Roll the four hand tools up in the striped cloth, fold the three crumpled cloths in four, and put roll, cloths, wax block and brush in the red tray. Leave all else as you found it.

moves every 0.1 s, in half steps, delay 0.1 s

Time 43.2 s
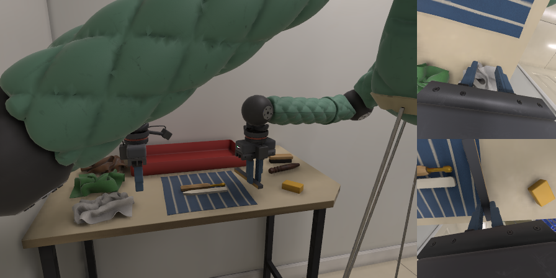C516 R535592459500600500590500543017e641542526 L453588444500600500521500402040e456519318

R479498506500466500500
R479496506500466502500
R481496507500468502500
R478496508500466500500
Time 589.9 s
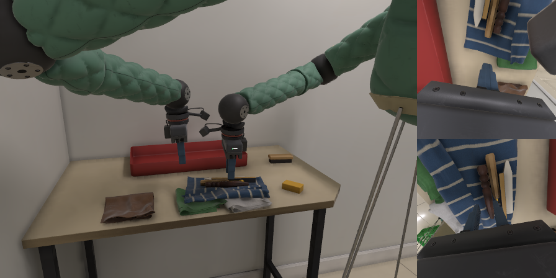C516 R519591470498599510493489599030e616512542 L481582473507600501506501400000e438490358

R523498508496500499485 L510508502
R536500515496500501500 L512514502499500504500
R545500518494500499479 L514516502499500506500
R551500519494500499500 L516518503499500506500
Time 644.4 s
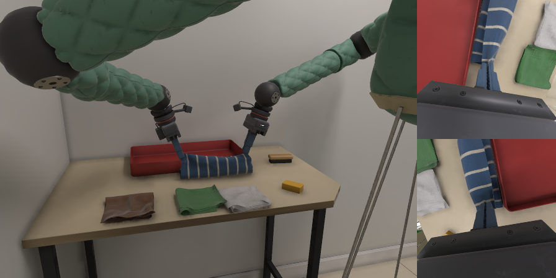C516 R535584504468594493480500598003e659488560 L479583491532595507524499403002e440495367

R507498475499498496500 L505498474497500504500
R506502477497498495500 L506502477495500503500
R506504479497500493500 L508504479493502505500
R506504479497500493500 L507502481
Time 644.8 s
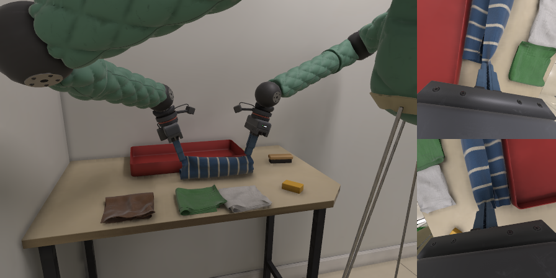C516 R537584499472596492479502598003e656489559 L480584486529596504524497403002e440494365

R506506479497500495500 L506502481495500503500
R506506479497498495500 L506504479493500505500
R507504481497498495500 L506504481
R507502485497500495500 L505502485495500503500
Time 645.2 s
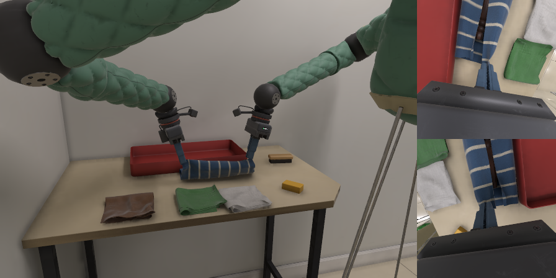C516 R537586495476597490478505598003e654491559 L481585482526597500524494403002e440494363

R504502487 L504500489
hold
L502498498
hold
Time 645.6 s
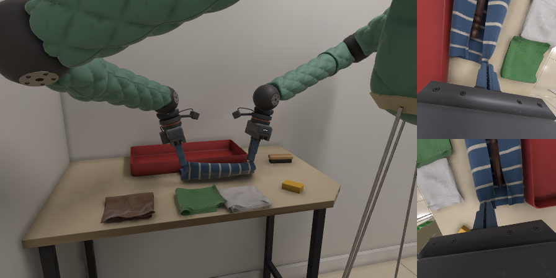C516 R538587493478597489479506597003e653491559 L481586480525597499524493403002e440494363

hold
hold
hold
hold
R504498501 L504496499
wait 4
R504504491500500498500 L503506492499502504500
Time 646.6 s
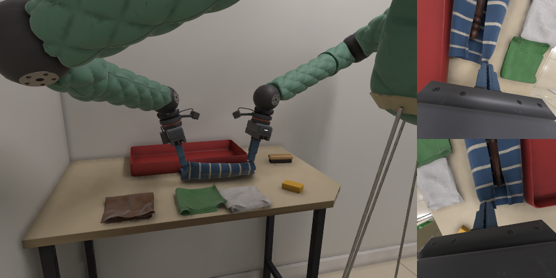C516 R538587493478597489479506597003e653491559 L482586480525597499524493403002e440494363

R505512483501500494500e474504497 L505514485499502506500
R506516481503500494500 L506516481501500506500
R506516481503500494500 L506516481501500506500
R508516479503500494500 L508518479499500506500
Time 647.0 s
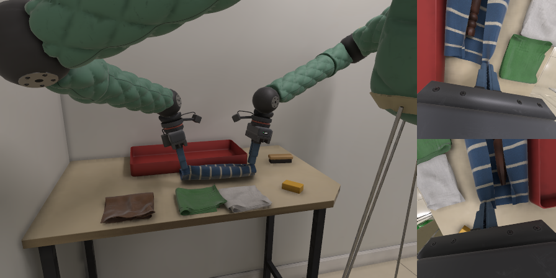C516 R539590490481598490479506598003e649493558 L482589477521598499523494403002e440495361

R507516481503500494500 L507516481501500506500
R504514487503500494500 L504514489501500506500
R503512492505500495500 L503512494501500508500
R505514497505500495500 L503512496503500509500
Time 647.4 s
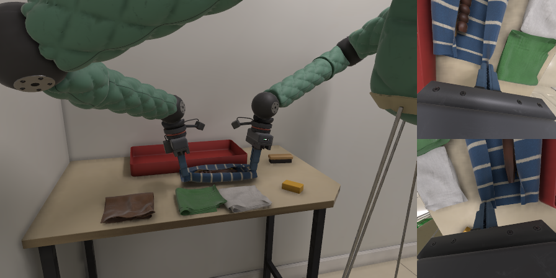C516 R539593486485599492479504598003e645495556 L483593474517599499524495403002e440496360

R503514494505500495500 L505512497503500509500
R503512494505500493500 L505514495501500508500e501504514
R503510494505500493500 L503514494501500508500
R503512496505500495500 L503512496503500507500
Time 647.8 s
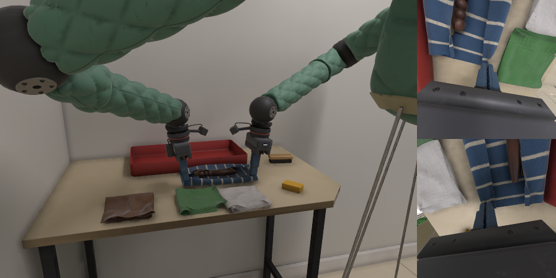C516 R540597485490599496479501598003e640497555 L483597473511599500524498403002e440496361

R503512496505500495508 L505510497503500507510
R505506497 L503506496501500504507
hold
hold
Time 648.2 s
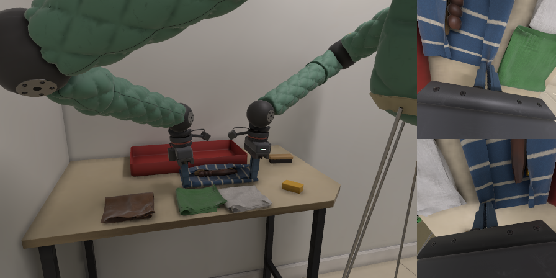C516 R540599485493600499479500598011e638498555 L483599472507600502524500403009e441497361

R502498500
hold
R502498498500500500510 L502498500500500500511
R502498498
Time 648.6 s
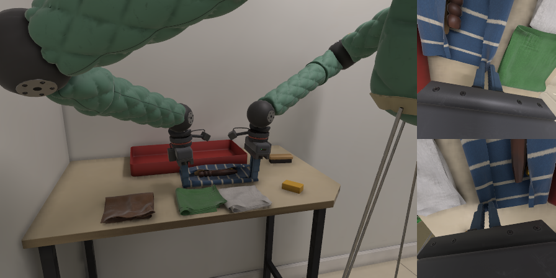C516 R540599485493600499479500598021e638498555 L483599472507600502524500403009e441497361

hold
hold
hold
R502490500 L502488500
R502480502e495488503 L502480500
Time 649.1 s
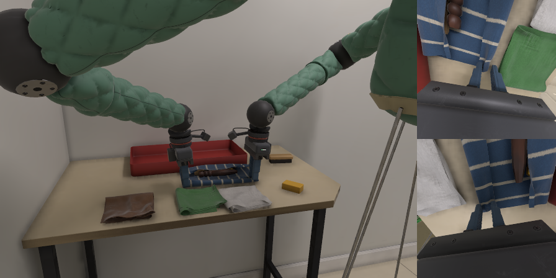C516 R540599485493600499479500598021e638498555 L483599472507600502524500403020e441497361

R502476502e495482505 L502476500
R504476501 L500476502
R504478501 L500474502
R502480502 L502476502
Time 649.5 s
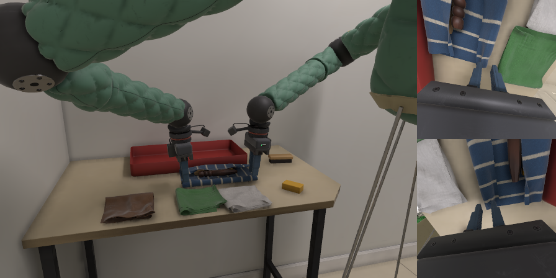C516 R540595485493600499479500598021e638494556 L483595473507600502524500403020e440495360

R502484502
R502492500 L502494500
hold
hold
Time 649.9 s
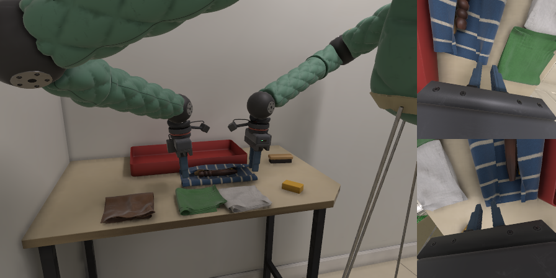C516 R540593486493600499479500598021e638493556 L483592473507600502524500403020e440494360

R490496500498500500493 L500496500500500498500
R475494502498500498488 L498496502501500494503
R461490503498500498500 L495494503501500492500
R450490505496500497489 L493492503502500488504
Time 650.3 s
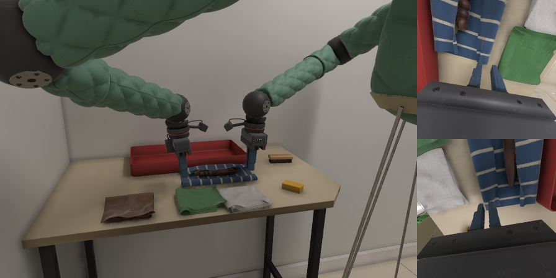C516 R534592486494600498479501598007e634493555 L482592474511599502524500403020e439494359

R446490505496500497500 L493492505504500487500
R446488505496500497500 L493492505504498487500
R453490504497500495500e451496489 L495492503502500488500
R458496507497500495500e453498488 L495490505502500488500
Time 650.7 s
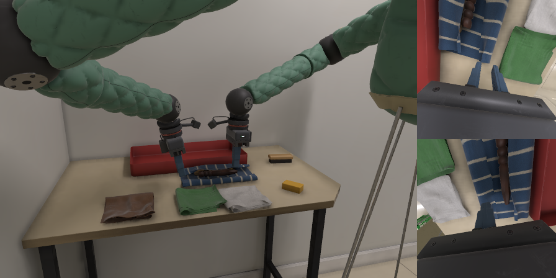C516 R522590487498600495480505598000e624492553 L480591475521598505524500403024e439494356

R464500508496500497500e464504487 L495492505502500486500
R466502506496500497500 L493492505502500486504
R468504506496500497500 L493492505504500487500
R470504507496500497500 L493492503504500489500
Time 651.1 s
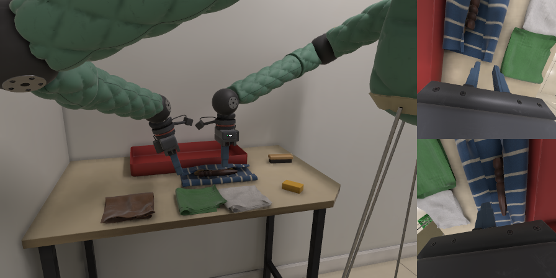C516 R514591489500600492480508598000e618493551 L478590476531595507524499403028e440495354

R477504504496500497500 L496494501502500490500
R486502501 L498494502501500492500
R494500501 L500494502
hold
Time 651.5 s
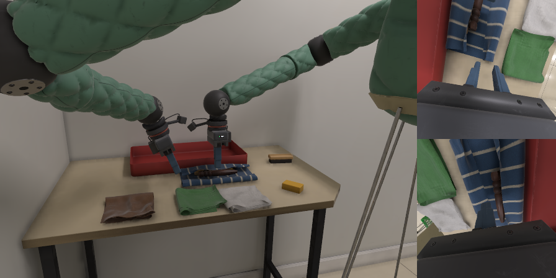C516 R509592489502599490480510597000e615494549 L476589476537593508524499403028e440496353

hold
hold
R502508502
R502518502
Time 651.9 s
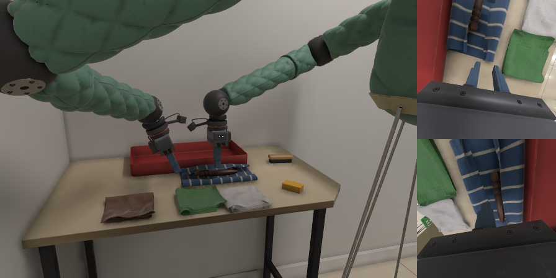C516 R509593490502600490480510597000e614494549 L476589476537593508524499403028e440496353

R502524502
R502522502
R502516502
R502510502
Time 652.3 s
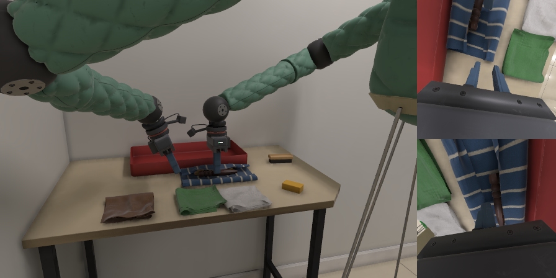C516 R509598490502600490480510597000e614497548 L476589476537593508524499403028e440496353

R502508502
R502508502
R504508501e489506494
R504508501e489504494
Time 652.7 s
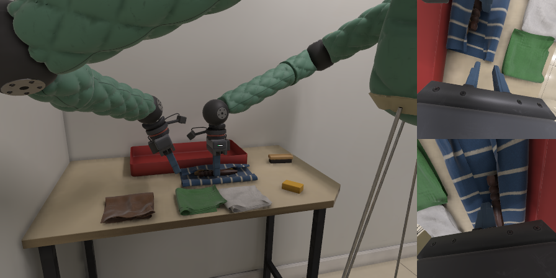C516 R509601491502600490480510597000e614498548 L476589476537593508524499403028e440496353

R501504504
R501500504
R501498504
R501496506
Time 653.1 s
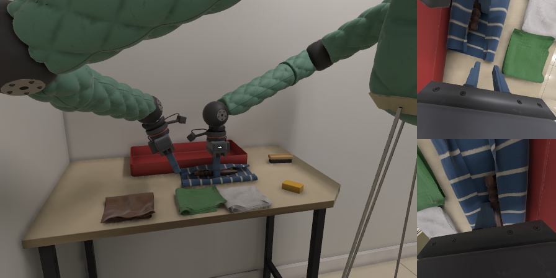C516 R509602492502600490480510597000e614498547 L476589476537593508524499403028e440496353

R501496506
R501498504
R501498504
R501496504
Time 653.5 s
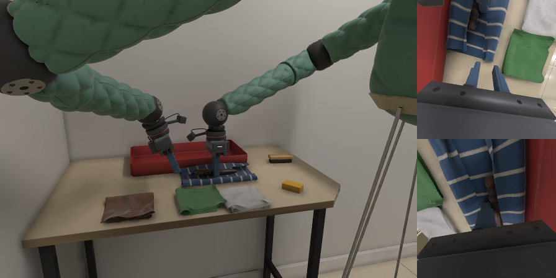C516 R508602493502599490480510597000e614498548 L476589476537593508524499403028e440496353

R503496507
R501498506
R501498506
R501498504
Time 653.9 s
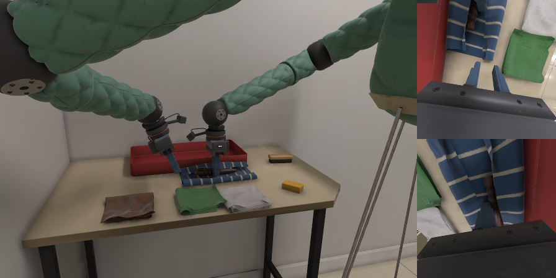C516 R508602494502599490480510597000e614498548 L476589476537593508524499403028e440496353

R501498504500500500500
hold
hold
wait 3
R504492499
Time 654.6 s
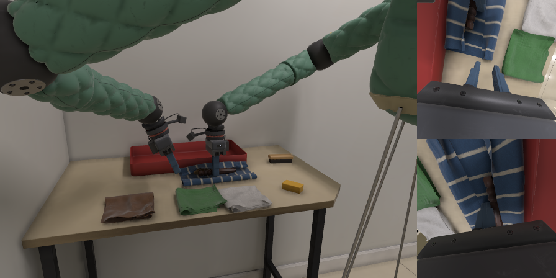C516 R508602494502599490480510597000e614498548 L476589476537593508524499403028e440496353

R507484495500500500510
R511476496502500500507
R515470497504500501509 L504496501
R518468501506500501500 L505496505499500504500
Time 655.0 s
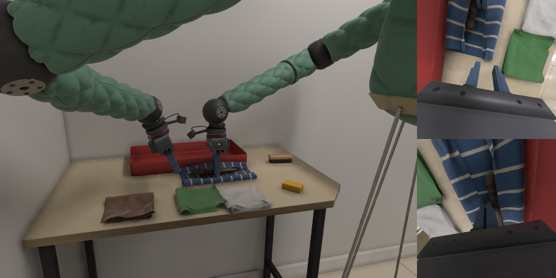C516 R510598494502600491480510597010e616496549 L476589476537593508524499403028e440496354

R524470504506500501505 L506496513501500508500
R531474510506500503500 L506496523500502512500
R536478515508500503504e522482514 L507496530499502514500e501498549
R539484519507500505500e528482515 L508496532501502514500
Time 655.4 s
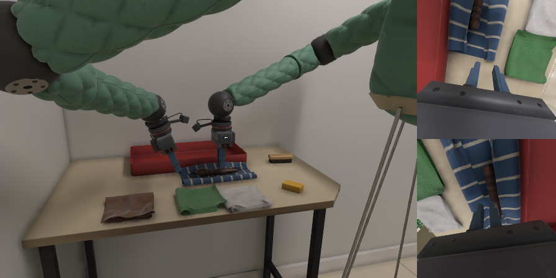C516 R515593495500600495480505598018e621491553 L477589480530595508523500403028e440495359

R542488524505500505505 L507498530501502516500
R549490523505500505500 L507498530501502516500
R547490523507500505503 L506498525501502514500
R544494524507500505500 L506500523501500514500
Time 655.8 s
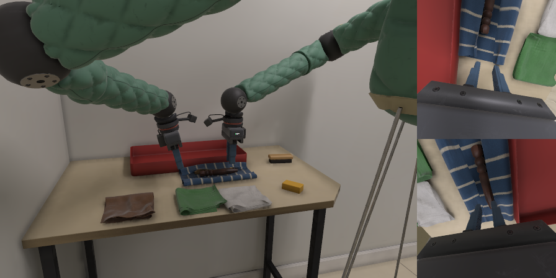C516 R523591500497600500480500598022e629489556 L478589486521598508522503402028e440494365

R540496524505500505503 L506502523499500514500
R536500525503500505500 L504502521500500512500
R532504524504500503500e527494507 L504500521502500513500
R527504519504500503500 L503502517500500510500
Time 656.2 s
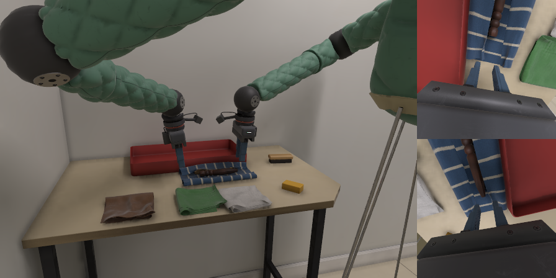C516 R532590506492600504480495598028e641487559 L479590492510599508521506402028e441495372

R520502514 L504500511499498506500
L503498505499500504500
L502498500
R502496498
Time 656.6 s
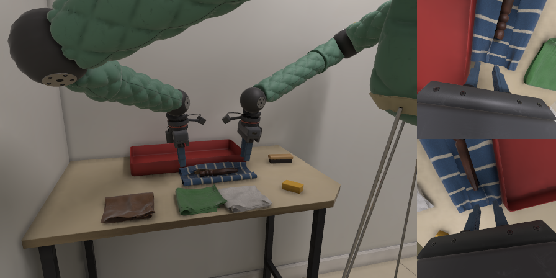C516 R535591509491599505480493598028e643487559 L479591494505600508521507402028e442495375

hold
R502498500502500500497 L502498498500500500497
R502506500 L502504498
R504512501500500500495 L504512499500500500497
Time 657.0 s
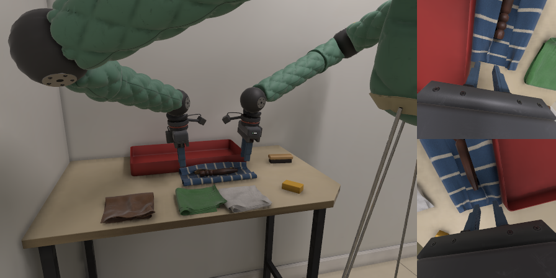C516 R535591509491599506480492598025e643487559 L479591494505600508521507402025e442495375

R504516503 L504518499
R504516503500500500497 L504516499502500500497
R504516501 L504514499
R504516503 L504514499
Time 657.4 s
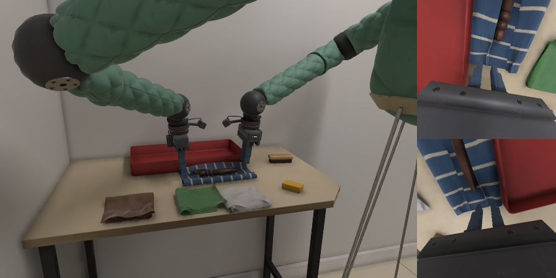C516 R536595510492599506480493598020e643489558 L479595494506599509521507402019e443498375

R502514502 L504514499
R502512500 L502512498
R502512498 L502512498
R503512496 L502512498
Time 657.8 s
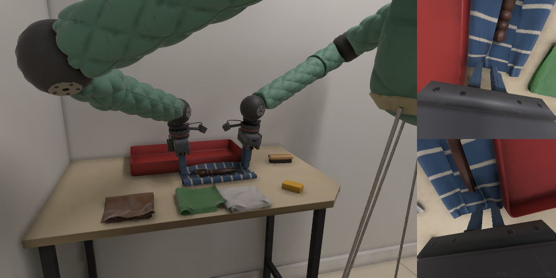C516 R536599510492599506480493598020e643491558 L480599494506599509521508402019e443499375

R502508498 L502508498
R502504498 L502504500
R502504498 L502502500
R502504498 L502502498e505502517
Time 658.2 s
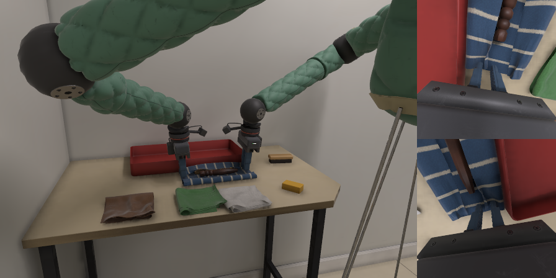C516 R536601510492599506480493598019e643493557 L480601494506599509521507402019e444500376

hold
L502496500
hold
R502496500500500500497 L502498498500500500497
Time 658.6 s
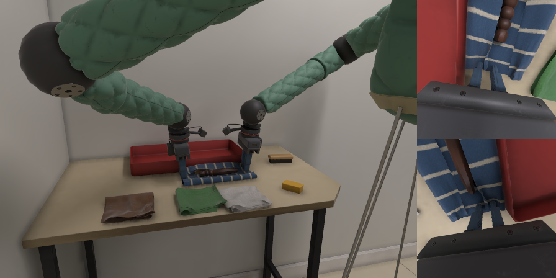C516 R536602510492599506480493598019e643493557 L480601494505599509521508402019e444500376

L502498500
R502498500500500500494 L502496500500500500497
R502498500 L502496500
R502498502500500500487 L502496500500500502487
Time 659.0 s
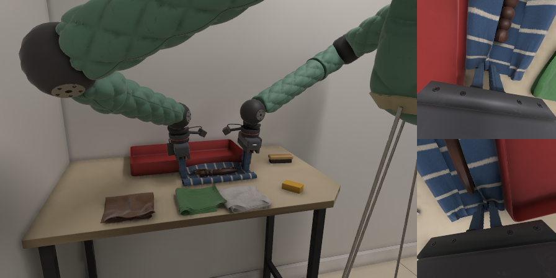C516 R536602510492600506480493598013e643493557 L480601495506599509521508402013e444500376

R501496504 L502496502
R502496502 L502496502
L502496502
R502498500
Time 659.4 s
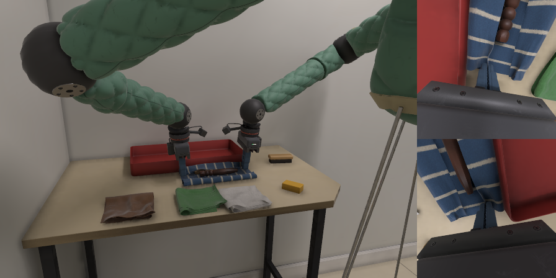C516 R536601511492600506480493598002e643492557 L480601495505600509521507402001e444500377

hold
L502496498
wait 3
R502494500500500502500 L502492500500500498500
R502490500499500504500 L500488500501500496500
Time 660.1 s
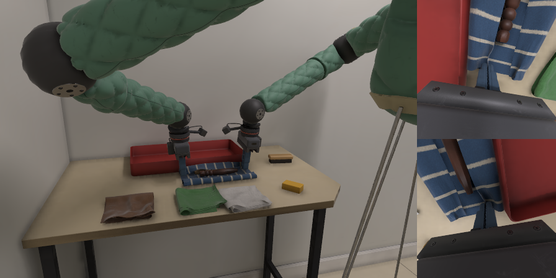C516 R536601511491599505480493598002e644492557 L480601495506599509521507402001e444499377

R502486500499500506500e502494502 L500486502501500494500
R502482500499500508500 L502482502501500494500
R502480502499500508500 L502480502501500492500
R502480500499500508500 L502480502501500492500
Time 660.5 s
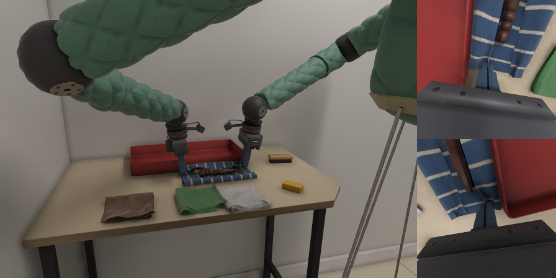C516 R536598511487599505480493598002e646491558 L479598496510599510521507403001e443499376

R500480502497500508500 L501482504499500492500
R499482506495498507500 L499480506499500492500
R501482508495498507500 L499480508497500491500
R501482508492500509500 L498480510496500491500
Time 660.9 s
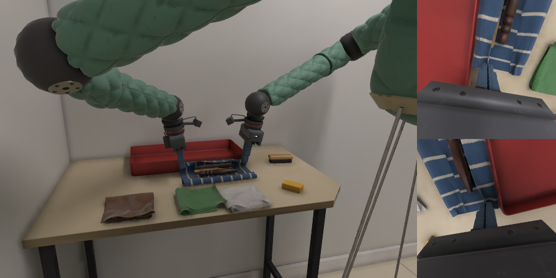C516 R535594513481598501480495598002e652489559 L479594497517598509521505402001e443498376

R500480510492500509500 L500480512496502489500
R500482510493500507500 L500482512496502489500
R500484510493500507500 L500484512496500491500
R498488510492498509500 L500486512496500491500
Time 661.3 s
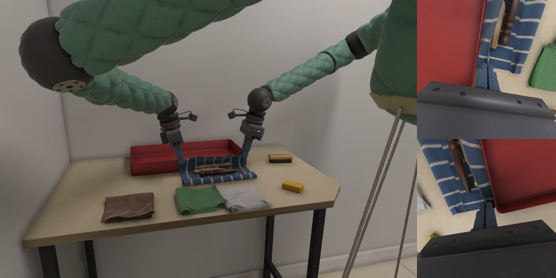C516 R535591515475597496480499598002e657488560 L478591500525597506521500402001e443498378

R500492510493498507500 L498490512496500491500
R500494510493500507500 L498492512497500491500
R498494512493500507500 L498494512497500491500
R498496512493500507500 L500494512496502491500
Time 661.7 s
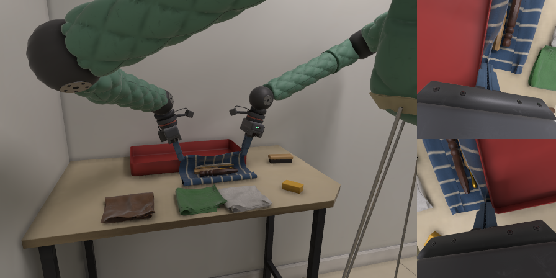C516 R534590518470595490479504598002e661487560 L478589503531595503521496402001e444499381

R498496510495500505500 L500496510
R501496506495498503500 L499496506498500498500e507500528
L498496502498500498500
R500498498500500500500 L500496500
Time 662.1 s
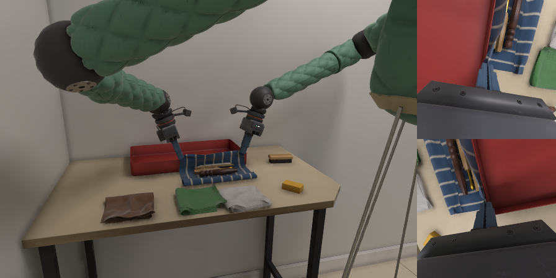C516 R534589520468594486478507597002e663487560 L477589505535594501520493402001e445498384

R501498496
hold
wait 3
R501498496 L500498498
hold
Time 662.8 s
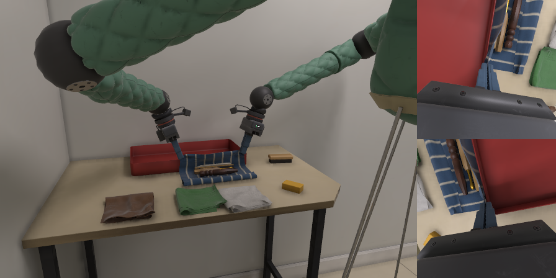C516 R534589520468594486478507597002e663487560 L477589505535594501520493402001e445498384

hold
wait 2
R502498500498500500500 L500496498498500500500
R502498500494500499500e487496502 L500496500494500499500
R502498500492498499500 L500498502492502499500
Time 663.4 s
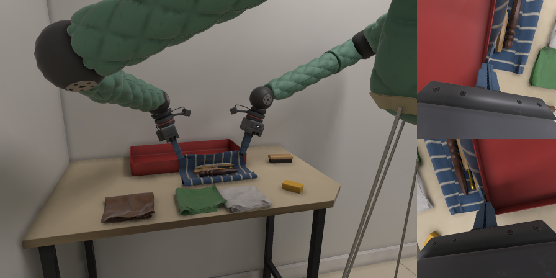C516 R534590520468594486478507597002e663487560 L477589505535594500520493402001e445498385

R502498502490498498500 L500500502490502498500
R501498504490498498500 L500498502488502498500
R501498504490498498500 L500498502488502498500
R502498502488498498500 L498498502490502498500
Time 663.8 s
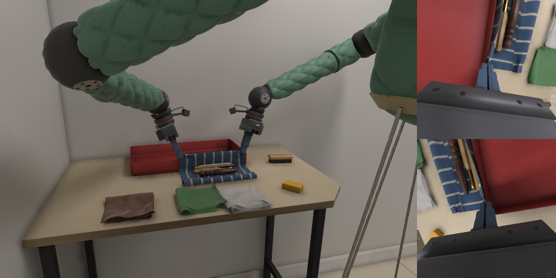C516 R534590520470593478477515596002e663486560 L476589506536593492518484403001e447498391

R502498502488498498500 L500498502490502498500
R501498504492498499500 L498498500490502498500
R502500502496498499500 L500500500
R502500500498500500500 L500498500498500500500
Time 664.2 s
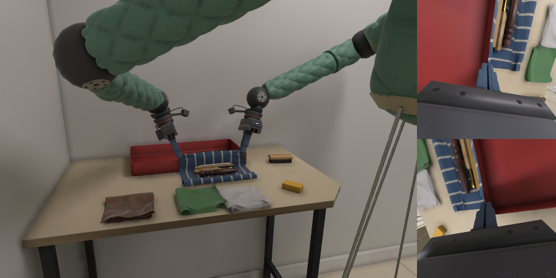C516 R534590521471591470476523594002e663487560 L476590507538591485516477404001e448498395

R500498498
hold
hold
R500498498500500500510
R502498500
